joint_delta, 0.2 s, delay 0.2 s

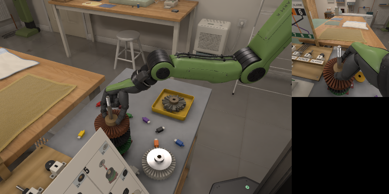R joints 15 7 88 -56 55, 625 -205 156, 37 38 -85, 73 -68 1, 25, tips 14 18 125, 14 70 126, 7 45 63, -10 42 56. Torso joints 852. Camera 604 251 594, -15 -76 -63, -98 21 -1

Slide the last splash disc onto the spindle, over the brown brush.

R487515560450520512t500493500i500510500m500499506r500498506
